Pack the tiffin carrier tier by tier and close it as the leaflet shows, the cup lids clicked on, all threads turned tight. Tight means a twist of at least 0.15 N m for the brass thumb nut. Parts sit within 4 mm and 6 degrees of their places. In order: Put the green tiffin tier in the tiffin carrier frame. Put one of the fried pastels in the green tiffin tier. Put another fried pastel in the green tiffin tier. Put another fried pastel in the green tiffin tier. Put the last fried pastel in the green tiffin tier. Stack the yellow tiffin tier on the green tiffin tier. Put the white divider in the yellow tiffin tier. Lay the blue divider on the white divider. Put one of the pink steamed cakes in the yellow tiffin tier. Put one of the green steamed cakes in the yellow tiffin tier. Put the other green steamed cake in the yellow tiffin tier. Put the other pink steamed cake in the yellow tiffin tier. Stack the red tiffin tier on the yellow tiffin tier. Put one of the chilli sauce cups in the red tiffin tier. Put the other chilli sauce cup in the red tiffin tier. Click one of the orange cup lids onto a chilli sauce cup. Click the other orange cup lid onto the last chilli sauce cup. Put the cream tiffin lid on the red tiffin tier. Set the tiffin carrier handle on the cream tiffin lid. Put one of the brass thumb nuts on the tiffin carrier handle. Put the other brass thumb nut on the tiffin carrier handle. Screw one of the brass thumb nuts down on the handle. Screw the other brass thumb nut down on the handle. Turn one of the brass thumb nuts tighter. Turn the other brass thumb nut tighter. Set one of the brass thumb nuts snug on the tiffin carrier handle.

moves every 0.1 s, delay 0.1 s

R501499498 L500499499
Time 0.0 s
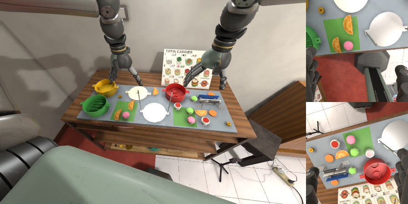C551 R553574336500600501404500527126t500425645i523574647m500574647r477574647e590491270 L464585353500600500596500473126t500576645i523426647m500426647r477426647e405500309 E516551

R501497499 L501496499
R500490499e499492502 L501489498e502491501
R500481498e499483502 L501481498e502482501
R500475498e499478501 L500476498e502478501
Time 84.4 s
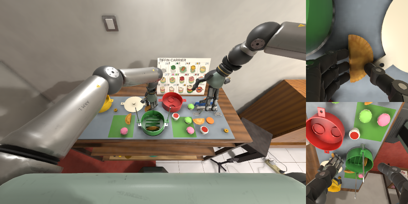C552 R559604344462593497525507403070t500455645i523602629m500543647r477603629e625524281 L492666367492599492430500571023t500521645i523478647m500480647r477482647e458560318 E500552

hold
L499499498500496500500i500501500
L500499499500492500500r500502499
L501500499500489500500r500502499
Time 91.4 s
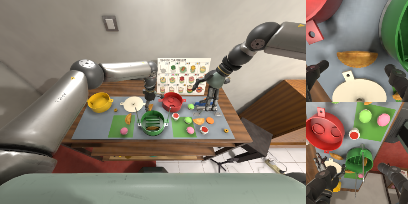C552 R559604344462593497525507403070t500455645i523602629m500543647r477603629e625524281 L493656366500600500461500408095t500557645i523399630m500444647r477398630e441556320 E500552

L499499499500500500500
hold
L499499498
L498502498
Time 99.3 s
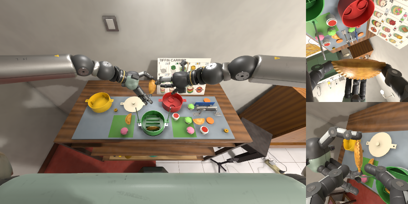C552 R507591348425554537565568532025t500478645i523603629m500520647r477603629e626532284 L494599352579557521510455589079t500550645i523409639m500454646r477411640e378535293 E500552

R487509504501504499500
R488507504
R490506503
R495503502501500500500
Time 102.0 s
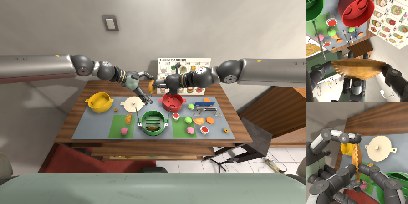C552 R502595351427554541567567531003t500490645i523598633m500510647r477598633e621533290 L494598352579557521510455589079t500550645i523409639m500454646r477411640e378535293 E500552

Ri500494504r500494504
Lt500498500i500498499m500503500
Ri500496503r500498501 Lt500499500i500499500m500501500
Rr500498501 Lt500501500m500499500
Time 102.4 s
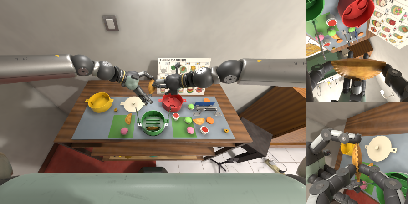C552 R502595351427554541567567531003t500490645i523592637m500510647r477591638e621533290 L494599352579557521510455589079t500551645i523409639m500454647r477411640e378535293 E500552

hold
Lt500501500m500499500
Lt500502500m500499500
Lt500505500m500495500r500499499
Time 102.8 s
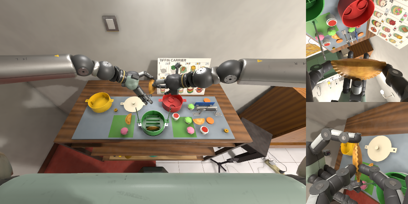C552 R502595351427554541567567531003t500490645i523589639m500510647r477589639e621533290 L494599352579557520510455589082t500552645i523410639m500452647r477411640e378535293 E500552

Lt500508500i500493495m500492500r500493495
Lt500505500i500491493r500490493
Lt500502500m500496500r500489492
Li500493494r500492494
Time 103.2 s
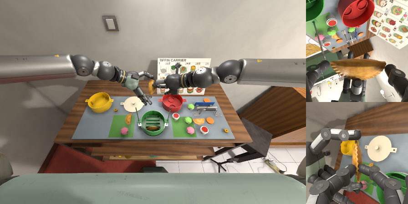C552 R502595351427554541567567531003t500490645i523589639m500510647r477589639e621533290 L494599352579557520510455589095t500558645i523405635m500445647r477404635e378535293 E500552

Li500496497
L498498498i500496497r500498498
L493494497i500496496r500499499
R502497497 L486490495500500501500i500497497r500499499
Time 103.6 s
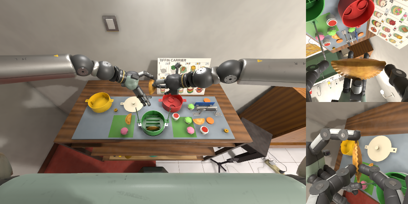C552 R502595351427554541567567531003t500490645i523589639m500510647r477589639e621533290 L493598352579557520510455589095t500557645i523400632m500444647r477399631e377535292 E500552

R507493495 L478486494500500502500i500496497r500497497
R510490492497503499500 L469489493498500505500i500497498
R510489489491507498500 L460498492494500510500i500497497
R506492490483512497500e491477501 L452506492491500514500e495484487
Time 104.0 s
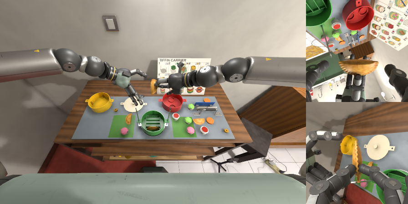C552 R506592349429557541569568526003t500490645i523589639m500510647r477589639e623532288 L482594350576562519512458590095t500557645i523398630m500444647r477399631e372533286 E500552

R499497494476517495500 L447511493490501517500i500498498
R494500496473521494500 L444512493490501519500
R492501496473523493500 L443513493489500520500
R492500496474525492500 L447511493490500519500
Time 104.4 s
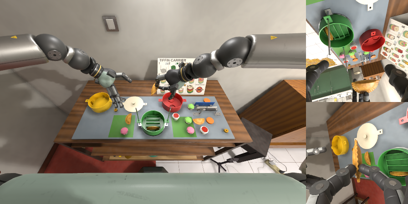C552 R506591346443574536574565484003t500490645i523589639m500510647r477589639e616521291 L459599346558581508521475595095t500557645i523399631m500444647r477399631e370526280 E500552

R493498496476527492500 L455509493491500516500e507491505
R493498495479529491500e452473517 L466507494493500513500e507495507
R493499495481529490500e449476515 L478505496496500509500e506498507
R493508495483529489500 L488502497498500505500e504499505
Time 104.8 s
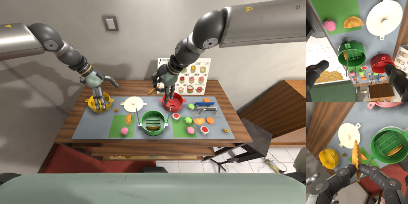C552 R503591345466591526564542436003t500490645i523589639m500510647r477589639e598509299 L441603344540592498524491597095t500557645i523399631m500444647r477399631e372523280 E500552

R493524495485529489500
R494540496489527490500
R496553497492524490500
R497560497494521491500
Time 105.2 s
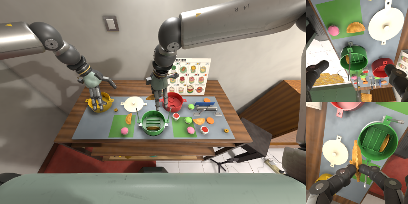C552 R500604343490598516535518408003t500490645i523589639m500510647r477589639e577507307 L439604343538593497524493597095t500557645i523399631m500444647r477399631e373523281 E500552

R497563496494521491500
R497558496495519492500e460536517
R497551497496515493500e466533512
R498544498498510496500e475531509
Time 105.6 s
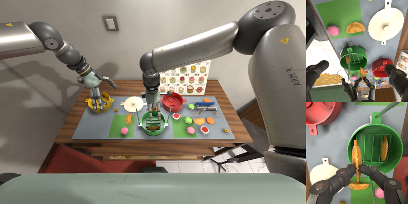C552 R499630342506600507508507401003t500490645i523589639m500510647r477589639e559522316 L439604343538593497524493597095t500557645i523399631m500444647r477399631e373522281 E500552

R500538498499505498500
R501530498
R502521499
R501512499
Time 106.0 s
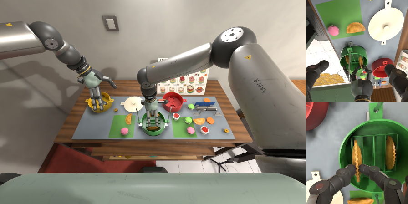C552 R498646341510599505501505400003t500490645i523589639m500510647r477589639e551534319 L439604343538593497524493597095t500557645i523399631m500444647r477399631e373522281 E500552

R500504499
hold
hold
hold
hold
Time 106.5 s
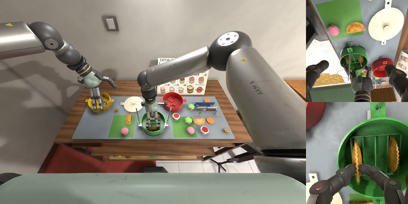C552 R498648342510599505501505400003t500490645i523589639m500510647r477589639e551536320 L439604343538593497524493597095t500557645i523399631m500444647r477399631e373522281 E500552

hold
R502499499 L502500499
hold
R502499499 L502499499
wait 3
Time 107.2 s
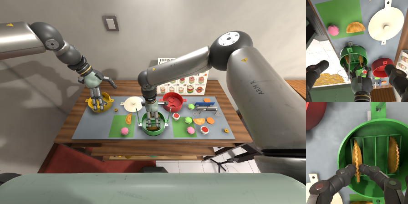C552 R499648342510599505501505400003t500490645i523589639m500510647r477589639e551536320 L440604343538593497524493597095t500557645i523399631m500444647r477399631e373522281 E500552

R501501498501500500500
R501502497503500501500
R501503496504500501500
R501503496504500500500
R501503496503500500500
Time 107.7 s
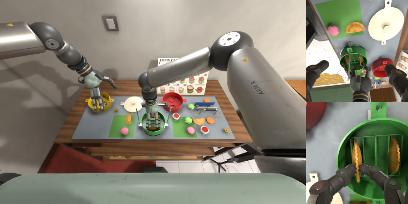C552 R499649341509599508501508400003t500490645i523589639m500510647r477589639e552536320 L440604343538593497524493597095t500557645i523399631m500444647r477399631e373522281 E500552

R501502497503500500500
R501503498
R501504498
R501505499
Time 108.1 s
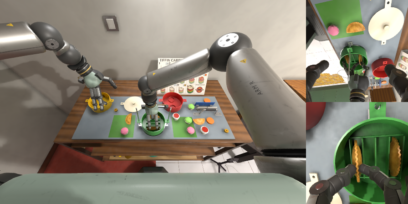C552 R499651340509599512502512401003t500490645i523589639m500510647r477589639e551537320 L440604343538593497524493597095t500557645i523399631m500444647r477399631e373522281 E500552

R501505499
R501504499
R501504499
R500504498
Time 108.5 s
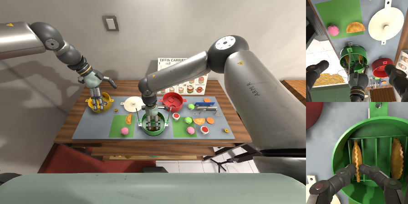C552 R499654340510599512502512401003t500490645i523589639m500510647r477589639e551539320 L440604343538593497524493597095t500557645i523399631m500444647r477399631e373522281 E500552

R500504498
R501504499
R501504499
R501502499
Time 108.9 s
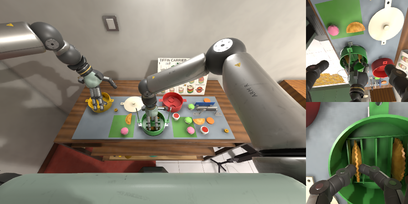C552 R499656340510599512502512401003t500490645i523589639m500510647r477589639e550540320 L440604343538593497524493597095t500557645i523399631m500444647r477399631e373522281 E500552

R501499499
hold
hold
hold
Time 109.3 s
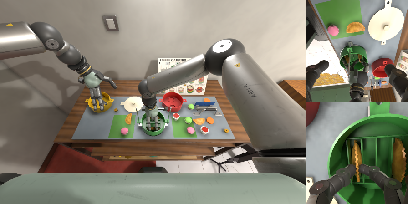C552 R498656340510599512502512401003t500490645i523589639m500510647r477589639e550541321 L440604343538593497524493597095t500557645i523399631m500444647r477399631e373522281 E500552

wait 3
Rt500502499m500497499
Rt500499500m500501500
R501500498
Rt500499500m500501500
Rt500499500m500501500
Rt500498500m500502500
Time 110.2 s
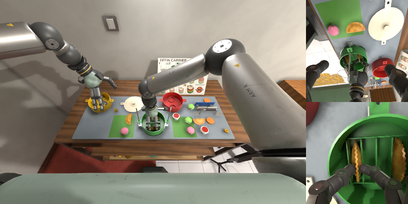C552 R498656340510599512502512401006t500488646i523589639m500511647r477589639e550541321 L440604343538593497524493597095t500557645i523399631m500444647r477399631e373522281 E500552

Rt500495500m500504500
R501499499
Rm500502500
Rt500499500
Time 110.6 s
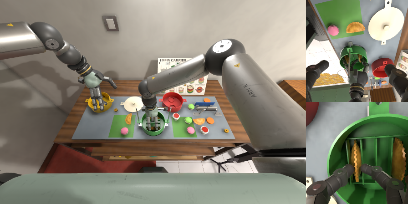C552 R498656340510599512502512401012t500485646i523589639m500514647r477589639e550541320 L440604343538593497524493597095t500557645i523399631m500444647r477399631e373522281 E500552

R501496499
R501492499
R501488499i500503498r500503498
R501484499i500508494r500508495
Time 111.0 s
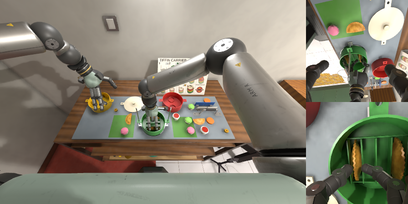C552 R499655340510599512502512401014t500483646i523589639m500515647r477589639e550540320 L440604343538593497524493597095t500557645i523399631m500444647r477399631e373522281 E500552

R501479499t500500499i500510492r500510493
R502473499i500509493r500509493
R501475499i500507495r500506495
R501483499m500499500
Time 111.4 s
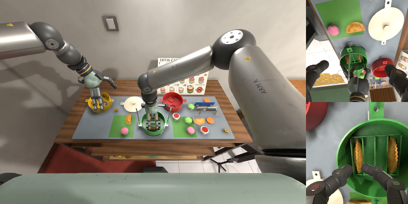C552 R499646340509599512502512401014t500484645i523598633m500515647r477598633e553534320 L440604343538593497524493597095t500557645i523399631m500444647r477399631e373522281 E500552

R501490499i500502498
Rr500501499
hold
hold
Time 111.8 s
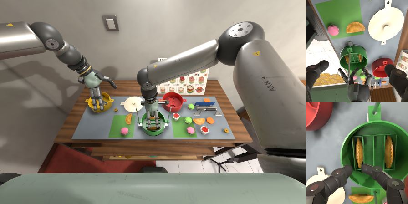C552 R499641340509599512502512401013t500484645i523602630m500514647r477602630e553531319 L439604343538593497524493597095t500557645i523399631m500444647r477399631e373522281 E500552

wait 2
Lt500502500i500499499m500499500r500499499
Lt500507501i500507505m500494501r500506505
Lt500512501i500517511m500489501r500516511
Lt500515500i500522513m500485500r500522513
Lt500510500i500517509r500518510
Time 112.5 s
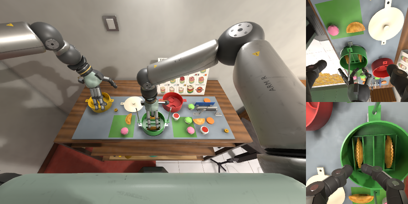C552 R499641340509599512502512401013t500484645i523602629m500514647r477602629e553531319 L440604343538593497524493597107t500563646i523408638m500438647r477406637e373522281 E500552

Lt500508499i500508503m500493499r500509504
Lt500504499i500501499r500501499
Li500497497r500497497
Lm500501500
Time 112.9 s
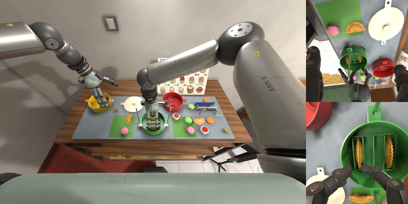C552 R499641340509599512502512401013t500484645i523602629m500514647r477602629e553531319 L440604343538593497524493597126t500575645i523429650m500427647r477429650e373522281 E500552

R503495499t500497500m500504499 L502501499499498501500t500497500i500502497m500504500r500502497
R506489499500500501500t500493500m500507499 L503504498498495501500t500493500i500506498m500507500r500506498
R512478500499499503500t500490500m500510500 L505511498497488503500t500490500i500509499m500509500r500510499
R519466501499498504500t500488500m500512500 L507518498495481505500t500489500i500510500m500510500r500510500
